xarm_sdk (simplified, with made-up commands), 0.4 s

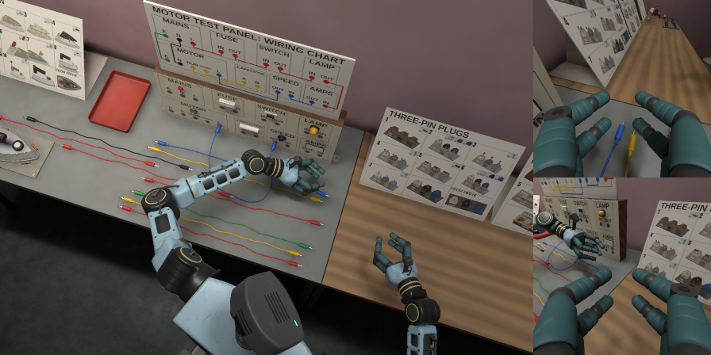R 501 -128 210, 55 78 -29, 82 -58 0, 22, tips 18 -19 131, 19 19 131, -19 20 131, -19 -19 131. L 578 150 110, 49 -77 -40, -82 -56 8, 27, tips 19 22 131, 19 -21 131, -19 -21 131, -19 21 131. Base. Camera -62 -97 1682, 32 22 -92, 61 -79 2
right.set_servo_cartesian([501.1, -127.8, 210.2, -179.2, -73.0, 54.0])
right.set_gripper_position(170)
right.move_thumb(18.5, -19.1, 131.3)
right.move_index(18.6, 19.4, 131.2)
right.move_middle(-18.6, 19.6, 131.1)
right.move_ring(-18.6, -19.0, 130.7)
left.set_servo_cartesian([578.3, 150.1, 109.7, 169.1, -66.0, -45.8])
left.set_gripper_position(208)
left.move_thumb(18.6, 22.2, 130.8)
left.move_index(18.6, -21.4, 131.0)
left.move_middle(-18.6, -21.2, 131.2)
left.move_ring(-18.6, 21.3, 131.2)
base.move(0.0, 0.0, 0.0)

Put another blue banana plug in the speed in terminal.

right.set_servo_cartesian([501.3, -127.8, 210.1, -179.0, -73.1, 53.8])
right.set_gripper_position(171)
right.move_middle(-18.6, 19.9, 131.2)
right.move_ring(-18.6, -19.3, 130.8)
left.set_servo_cartesian([586.5, 139.0, 60.4, 180.3, -65.0, -75.5])
left.set_gripper_position(114)
left.move_thumb(18.6, 20.4, 130.8)
left.move_index(18.6, -19.1, 130.4)
left.move_middle(-18.6, -17.9, 130.6)
left.move_ring(-18.6, 18.0, 130.6)
